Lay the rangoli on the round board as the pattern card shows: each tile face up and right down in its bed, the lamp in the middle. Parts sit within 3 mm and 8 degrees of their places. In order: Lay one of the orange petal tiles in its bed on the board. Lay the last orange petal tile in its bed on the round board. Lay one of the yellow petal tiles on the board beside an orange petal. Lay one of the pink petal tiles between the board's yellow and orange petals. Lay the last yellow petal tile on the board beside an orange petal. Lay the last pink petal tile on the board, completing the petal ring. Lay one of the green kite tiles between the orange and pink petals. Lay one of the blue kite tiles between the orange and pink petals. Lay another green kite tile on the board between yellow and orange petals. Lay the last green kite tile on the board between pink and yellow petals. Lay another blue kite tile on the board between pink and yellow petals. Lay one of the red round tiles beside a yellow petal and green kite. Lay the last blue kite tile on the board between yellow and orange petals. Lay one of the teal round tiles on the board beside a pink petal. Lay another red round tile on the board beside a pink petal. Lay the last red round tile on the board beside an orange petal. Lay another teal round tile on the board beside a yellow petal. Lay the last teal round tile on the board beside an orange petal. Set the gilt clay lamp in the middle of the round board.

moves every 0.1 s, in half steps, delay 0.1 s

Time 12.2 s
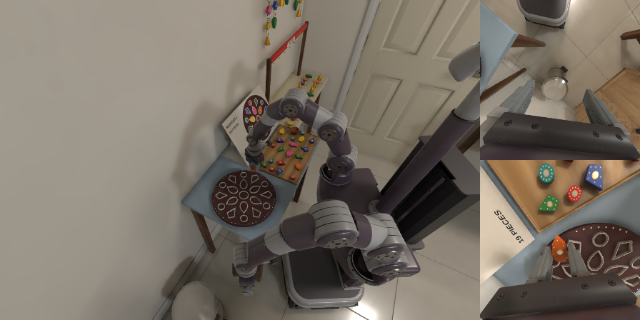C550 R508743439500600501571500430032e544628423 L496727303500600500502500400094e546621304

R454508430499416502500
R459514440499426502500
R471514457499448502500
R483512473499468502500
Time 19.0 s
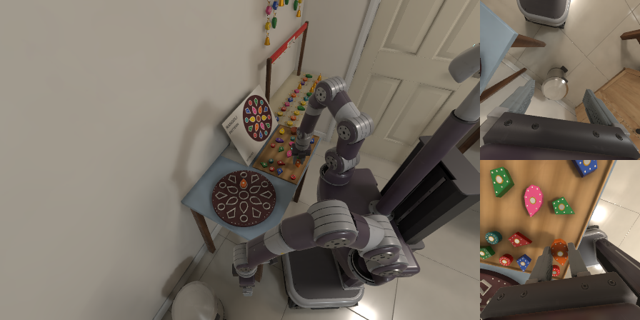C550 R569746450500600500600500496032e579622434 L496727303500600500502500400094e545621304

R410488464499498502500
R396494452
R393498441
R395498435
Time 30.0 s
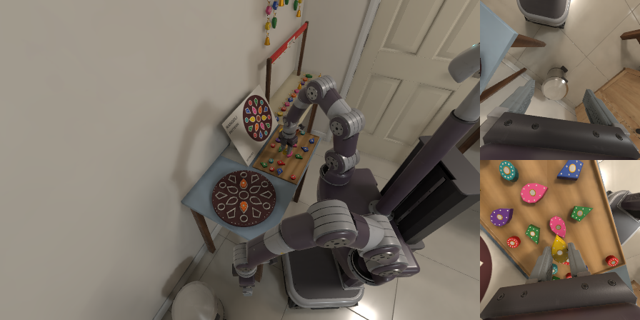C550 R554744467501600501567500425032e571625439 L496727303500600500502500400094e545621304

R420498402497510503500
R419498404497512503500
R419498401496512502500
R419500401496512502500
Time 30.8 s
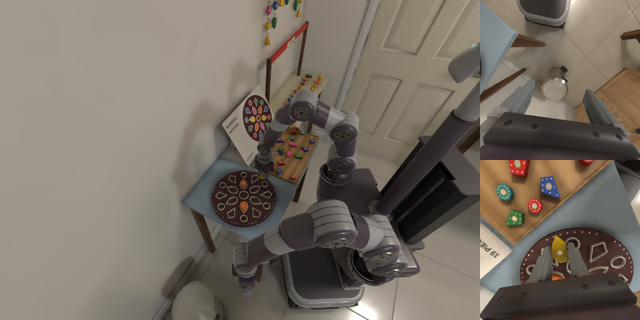C550 R519744426500600501553501415032e551625415 L496727303500600500502500400094e545621304

R456516447499506502500
R473512467499504502500
R489506483
hold
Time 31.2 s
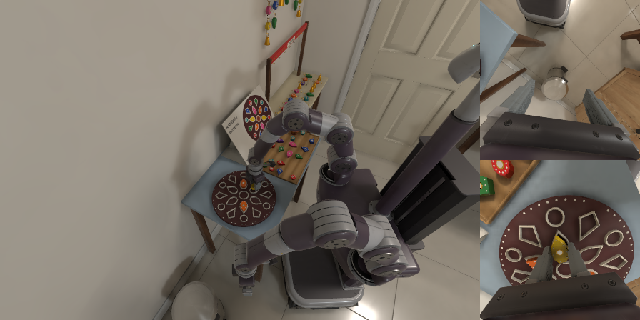C550 R509747414500600500549500413032e544630409 L496727303500600500502500400094e545621304

hold
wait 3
R502498501
hold
R502500501
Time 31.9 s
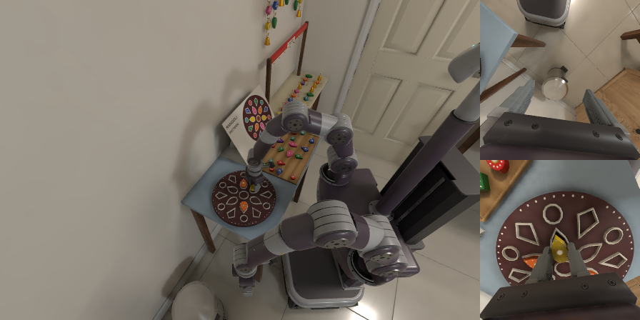C550 R509748413500600500549500413032e544630409 L496727303500600500502500400094e545621304

hold
hold
R502506501500508500500
R502514501500514500500
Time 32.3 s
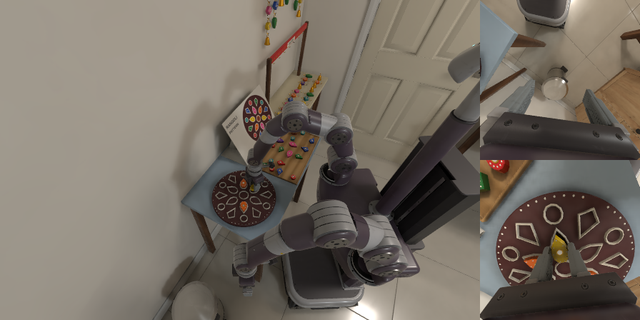C550 R509748414500600500548500412032e544630409 L496727303500600500502500400094e545621304

R500516500500510500500
R500512500
R503510500
R503508500500500503514
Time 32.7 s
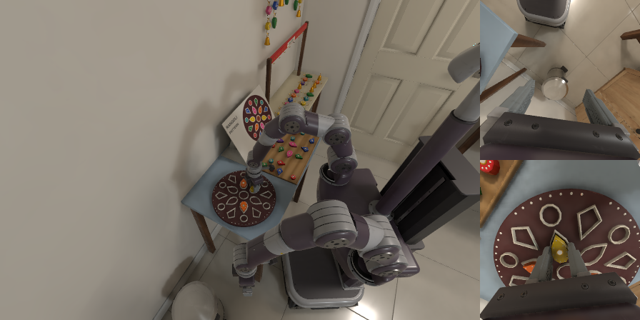C550 R509752414500600500543500410032e542633409 L496727303500600500502500400094e545621304

R501502498502502501508
R501500498500502500500
hold
R502498501
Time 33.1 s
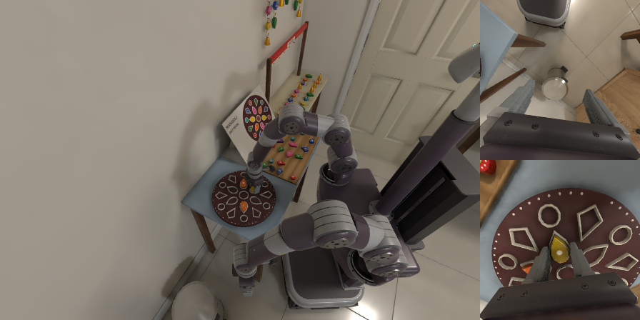C550 R509753414500600500542500409040e541634409 L496727303500600500502500400094e545621304

hold
hold
hold
R501484498
R504470501
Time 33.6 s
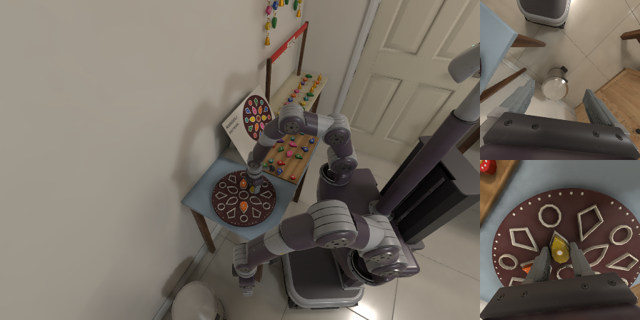C550 R509752414500600500542500409040e542633409 L496727303500600500502500400094e545621304

R511460512500504500500
R522456526500510500503
R543468552500520500500
R559484576500530500500
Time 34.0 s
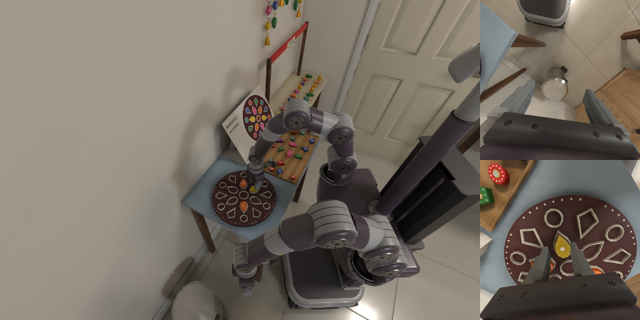C550 R511745416499600500539500408042e547628410 L496727303500600500502500400094e545621304

R574494593501538498500
R581498602501542498500
R585500608501544498500
R585500608501544498500
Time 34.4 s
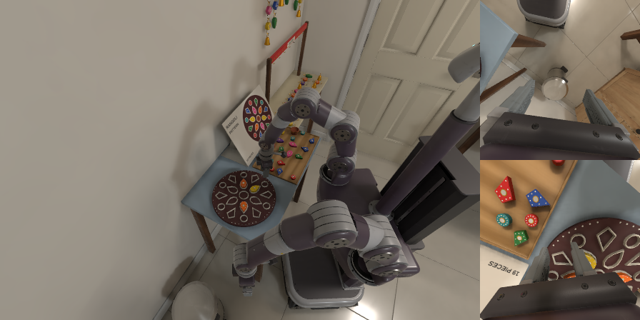C550 R525743435499600499514500401043e555624421 L496727303500600500502500400094e545621304

R586500606501544498500
R588500607503544497500
R586500609503544497500
R585500608503544497500
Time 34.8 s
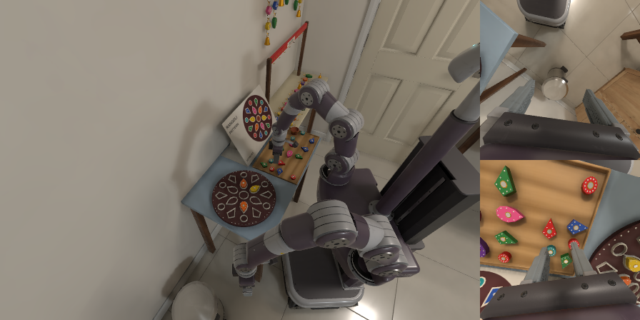C550 R542743458499600499482499402043e565624434 L496727303500600500502500400094e545621304

R586502609503546497500
R586508606501544498500
R579516595501540498500
R568522583503534497500
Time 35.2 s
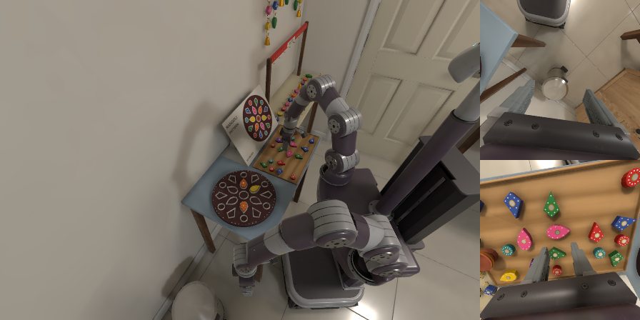C550 R562745483499600499448498415043e578629451 L496727303500600500502500400094e545621304

R548522558503524497500
R530516536504516498500
R514506514
R505500504
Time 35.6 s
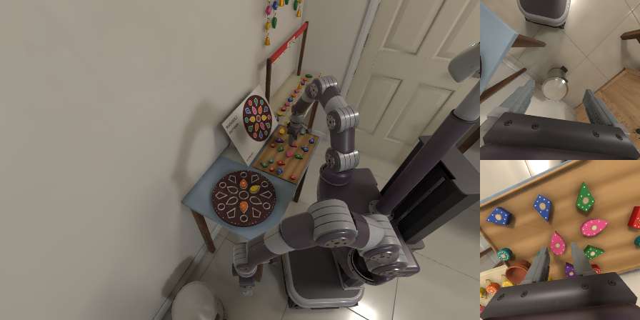C550 R570749494500600499435499424043e581634456 L496727304500600500502500400094e545621304

hold
hold
R501510498
R500520497
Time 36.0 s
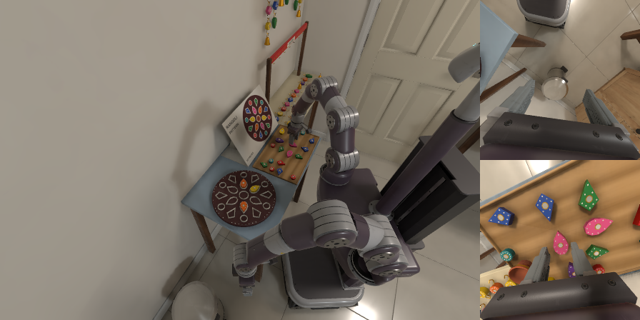C550 R571749495500600500435500424043e581634456 L496727303500600500502500400094e545621304

R500526497
R501526498
R501518498
R501508498
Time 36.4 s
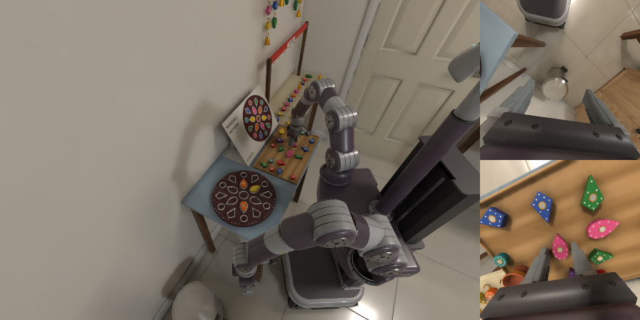C550 R570754494500600500435500424043e581638459 L496727303500600500502500400094e545621304

hold
hold
R501498498500500500460
R501498498500500500460
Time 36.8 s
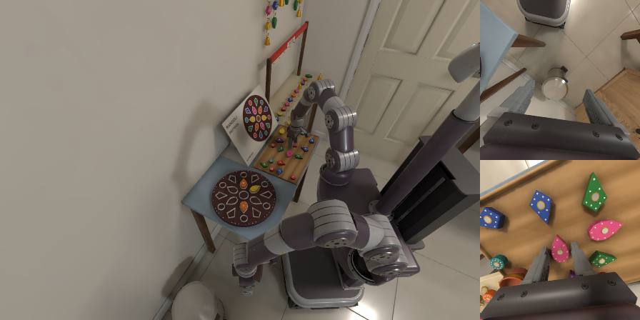C550 R570756494500600500435500424043e580639459 L496727303500600500502500400094e545621304

R501498498500500500460
hold
R501498498
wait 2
R501484498
R501468498
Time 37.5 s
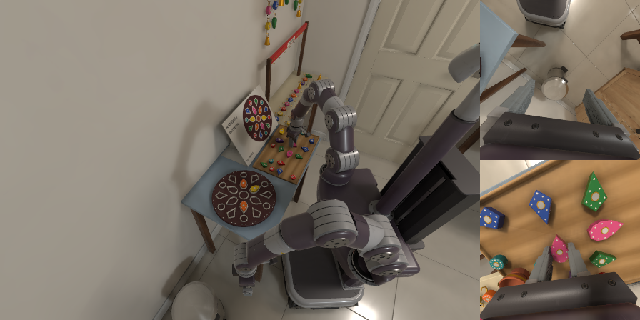C550 R570756494500600500435500424032e580638459 L496727303500600500502500400094e545621304

R498452490
R491448479
R477456459499498502500
R462472437499496502500
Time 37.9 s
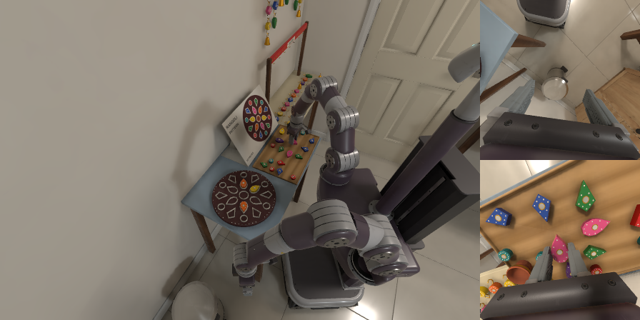C550 R569746492500600501435501424032e580630452 L496727303500600500502500400094e545621304

R447486417500496500500
R439494405499496502500
R435498396497494500500
R435500394497494500500
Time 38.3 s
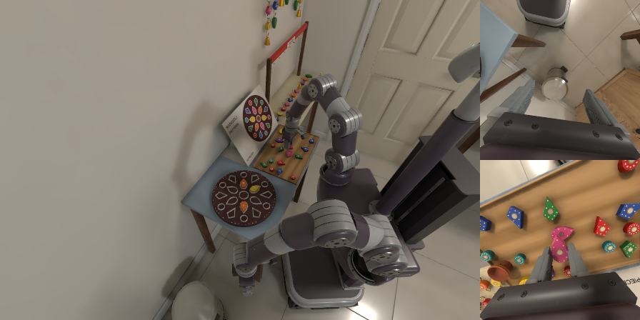C550 R559744477500600501437501422032e575626444 L496727303500600500502500400094e545621304

R435498396499494502500
R435498396497494503500
R435498394497494503500
R435500396
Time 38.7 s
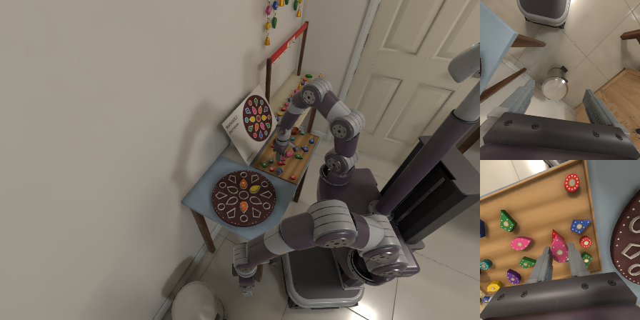C550 R545744455501600501441501420032e566623432 L496727303500600500502500400094e545621304

R437500395496496502500e466504441 Le500498500
R434498395496494502500
R434498395497494500500
R434500395499494502500
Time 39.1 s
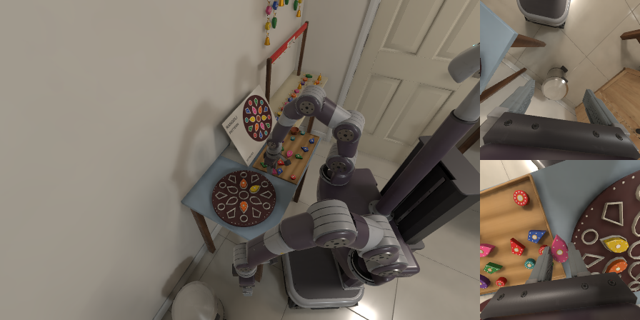C550 R531744433501600501443501418032e558623419 L496727303500600500502500400094e545621304

R437502395496494502500
R435504396496494502500
R442510407
R449516418497496503500
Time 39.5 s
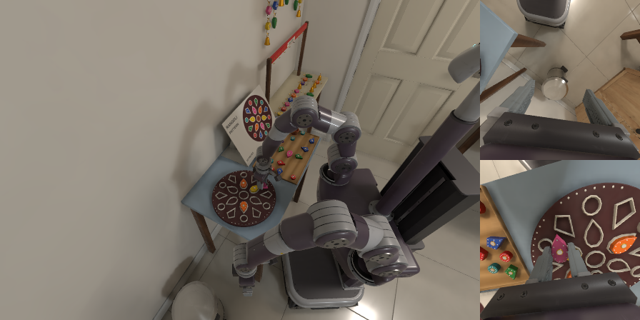C550 R517744411501600501447502415032e550626407 L496727303500600500502500400094e545621304

R464514441
R478512464
R492506485
R498502496
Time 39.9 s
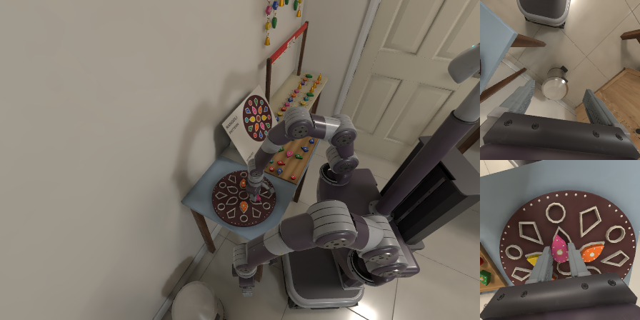C550 R509747398500600501448501414032e544630399 L496727303500600500502500400094e545621304

R501498498500498500500
hold
R502500501500500500500
R502508501
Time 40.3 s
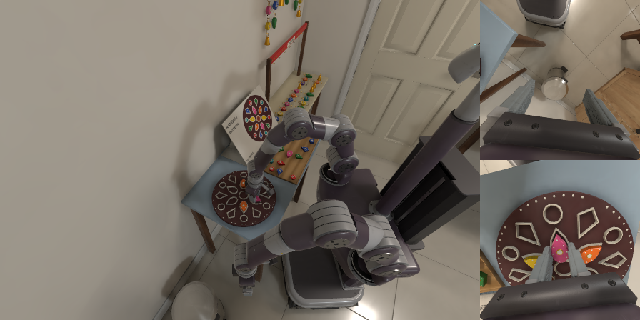C550 R508748397500600500449500414032e544630399 L496727303500600500502500400094e545621304

R503514500
R503516500
R503514500
R502512501
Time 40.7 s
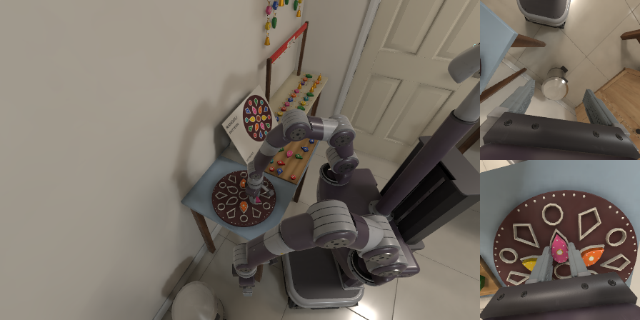C550 R509751397500600500449500414032e542633399 L496727303500600500502500400094e545621304

R502508501500500500514
R503502500500500500507
hold
hold
